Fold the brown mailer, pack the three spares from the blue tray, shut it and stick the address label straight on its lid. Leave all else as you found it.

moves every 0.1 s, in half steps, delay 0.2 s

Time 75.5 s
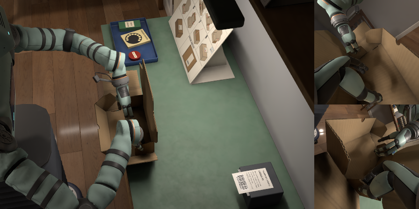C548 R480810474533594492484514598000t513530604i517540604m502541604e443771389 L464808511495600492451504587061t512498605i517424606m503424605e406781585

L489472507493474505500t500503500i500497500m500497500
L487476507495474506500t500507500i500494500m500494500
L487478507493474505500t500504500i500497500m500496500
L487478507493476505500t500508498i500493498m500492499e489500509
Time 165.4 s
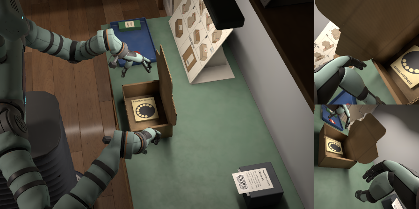C548 R489783454511598514562482576031t512517604i517561605m504561605e424756374 L474794553500600500404500472081t513512602i517411604m503408604e410796584

L477498592500492500500t500492503i500505501m500508502
L483506593502492500500t500499500i500502500m500499500
L491514592502490500500t500494502i500506501m500500501
L499522590500490500500t500494500i500502499m500504500
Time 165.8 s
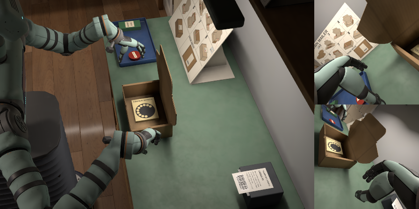C548 R489783454511598514562482576031t512517604i517561605m504561605e424756374 L470794573500600500406500466081t513508604i517417606m503413605e400796596

L503528591500490500500t500493500i500503499m500510500
L505530591502490500500t500496500i500502499m500510500
L503526575502492500500i500502500m500505500
L500512538t500499499m500502500
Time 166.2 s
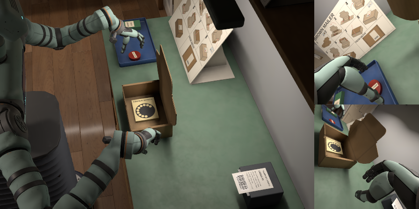C548 R489783454511598514562482576031t512517604i517561605m504561605e424756374 L470799594500600500409500459069t513502606i517421605m503419605e390795604

Lt500500499i500502500
Lt500495501i500505501m500502500
Lt500499500i501500500m500501500
Lt500499500
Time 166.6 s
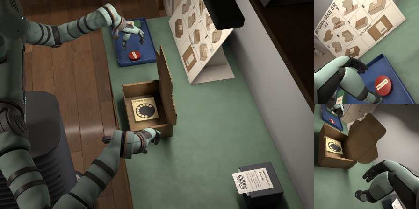C548 R489783455511598514562482576031t512517604i517561605m504561605e424756374 L470802601500600500410500457065t513501604i517423605m503422605e386795606

Li500498500
L498498500
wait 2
L500528500
L500556500
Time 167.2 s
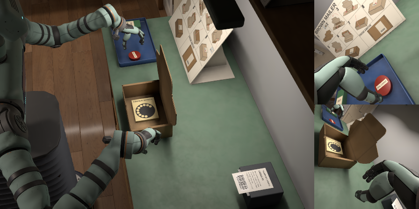C548 R489783455511598514562482576031t512517604i517561605m504561605e424756374 L470802601500600500410500456063t513499605i518423606m503423605e386795606

L498556500
L498542500
L498530500
L498520500t500498500i500501500m500503500
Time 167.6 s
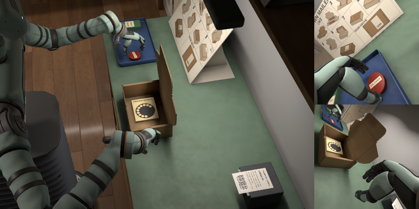C548 R489783454511598514562482576031t512517604i517561605m504561605e424756374 L471812601500600500410500456063t513499605i518423606m503423605e383797605

L498510500t500492500i500507500m500508500
L498502500t500488500i500510500m500512500
L498500500t500489500i500510500m500512500
Lt500499500m500501500
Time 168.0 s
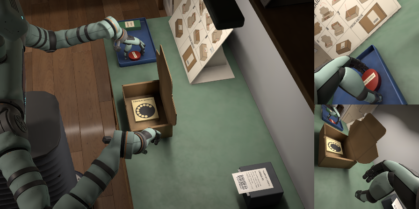C548 R489783454511598514562482576031t512517604i517561605m504561605e424756374 L471817601500600500410500456058t513497605i517425606m503426605e381799604

Lt500496500i500500499
Lt500489499i500502499m500501499
Lt500485499i500505500m500504499
Lt500487499
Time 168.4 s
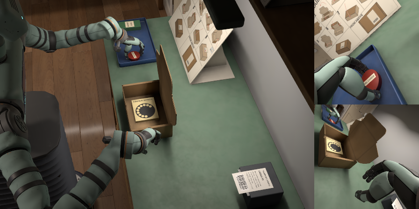C548 R489783454511598514562482576031t512517604i517561605m504561605e424756374 L471817601500600500410500456049t513493605i518432606m503431606e381799604

L498492500t501486498i500510499m500508499
L498470500
L498448496
L496434479i499508499
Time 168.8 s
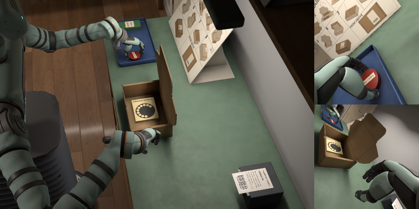C548 R489783454511598514562482576031t512517604i517561605m504561605e424756374 L471817601500600500410500456047t513490605i518431606m503431605e381799604

L496428461
L494436435
L493448413
L493454407
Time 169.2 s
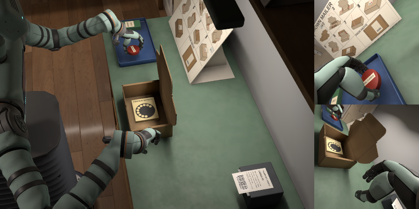C548 R489783455511598514562482576031t512517604i517561605m504561605e424756374 L470804596500600500410500456046t513491604i518432605m503432605e387797604

L495460405
L504474404
L514486403e554510425
L520494403
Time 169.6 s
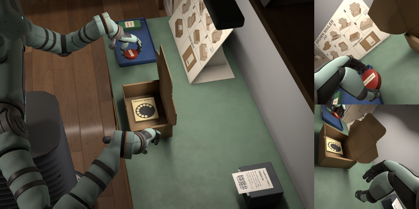C548 R489783454511598514562482576031t512517604i517561605m504561605e424756374 L469794576500600501410500456046t513491604i518432605m503432605e399798595

L522498406
L522500406
L522500406
L522498406e535484447
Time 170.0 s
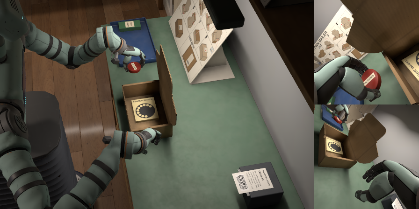C548 R489783454511598514562482576031t512517604i517561605m504561605e424756374 L474793555500600501410500456046t513491604i518432605m503432605e409800577

L521498408e537476455
L521498408e535472455
L521498408e536468457
L522498406
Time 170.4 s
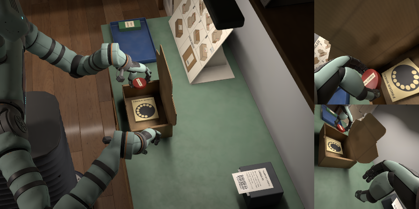C548 R489783454511598514562482576031t512517604i517561605m504561605e424755374 L479794534499600501410500456046t513491604i518432605m503432605e417797563

L523498408
L523498408e538450462
L521498414e543440476
L511498449e531456491
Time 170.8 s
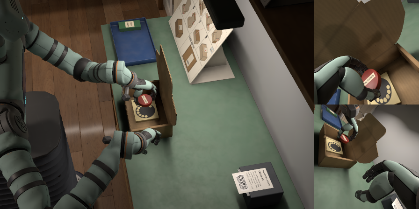C548 R489783454511598514562482576031t512517604i517561605m504561605e424756374 L485794512499600501410500456046t513491604i518432605m503432605e424790551

hold
hold
Lt499485499m501506499
hold
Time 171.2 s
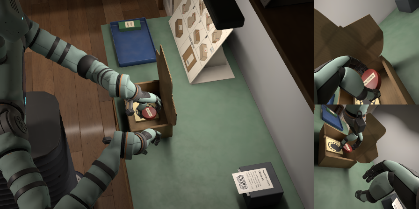C548 R489783454511598514562482576031t512517604i517561605m504561605e424756374 L488795500500600501410500456046t513491604i518432605m503432605e430782547

hold
hold
hold
hold
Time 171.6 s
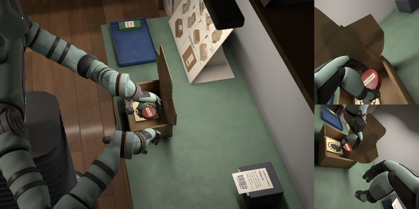C548 R489783454511598514562482576031t512517604i517561605m504561605e424756374 L488795500500600500410500456046t512491605i518432605m503432605e430782547

L498526504e508492525
L498554502t502485498e514484542
L498560502e510486537
L498558504498500500500e502498522
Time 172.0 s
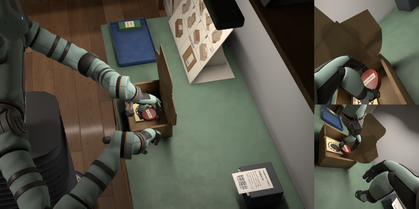C548 R489783454511598514562482576031t512517604i517561605m504561605e424755374 L488799500500600501410500456046t512491605i518432605m503432605e430781549

L496554502e497506512
L496546502
L498534502
L498522502t500489499i500506500m501505499
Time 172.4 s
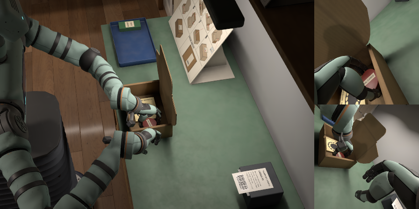C548 R489783454511598514562482576031t512517604i517561605m504561605e424756374 L488813500500600500410500456046t513491605i518432605m503432605e431781555

L498512502t500496500i500502500m500502500
Lt500501500i500499500m500499500
Lt500501500i500499500m500499500
Lt500501500i500498500m500498500
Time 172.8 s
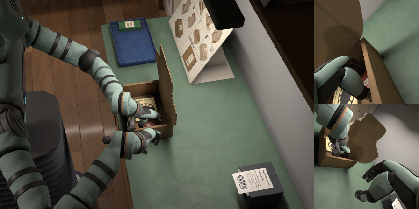C548 R489783454511598514562482576031t512517604i517561605m504561605e424755374 L488818500500600500410500456048t513492605i518431605m503431606e430782556

Lt500502500i500498500m500498500
Lt500505500i500495500m500494500
Lt500505500i500494500m500494500
hold
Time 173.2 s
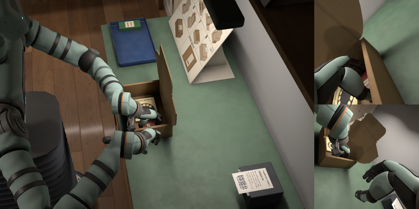C548 R489783454511598514562482576031t512517604i517561605m504561605e424755374 L488818500500600500410500456052t513494605i518429605m503429606e430782556

hold
L496478502
L496450502
L494424501e515476495
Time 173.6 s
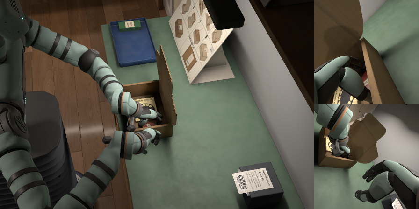C548 R489783454511598514562482576031t512517604i517561605m504561605e424756374 L488817500500600500410500456062t513498605i518423605m503424606e430782556

L492408501e530452505
L488420521e531442531
L485444551500502500500t500501500i500499500m500498500e522448563
L478468576500504500500t500503500i500497500m500497500e504470583
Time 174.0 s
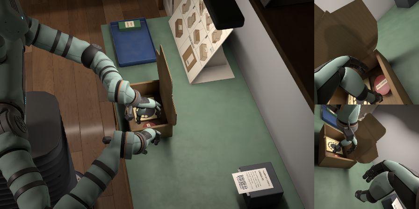C548 R489783454511598514562482576031t512517604i517561605m504561605e424756374 L487801501500600500410500457062t513498605i518423605m503424606e433777556

L474484594500506502500m500497500
L472492600502506502500
L472494602502504500500t500501500i500498500m500498500
L472496602500504500500t500504500i500496500m500496500
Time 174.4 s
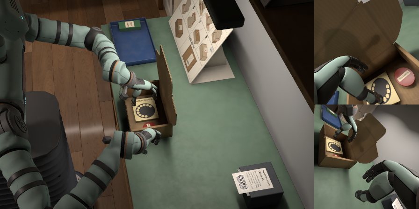C548 R489783454511598514562482576031t512517604i517561605m504561605e424756374 L483795518500600500408500460068t513501605i518421605m503421606e434770573

L472496600500506502500
L474494602502506502500
L474494602502504502500t500501500i500499500m500498500e436506576
L474494600500504500500t500504500i500496500m500496500
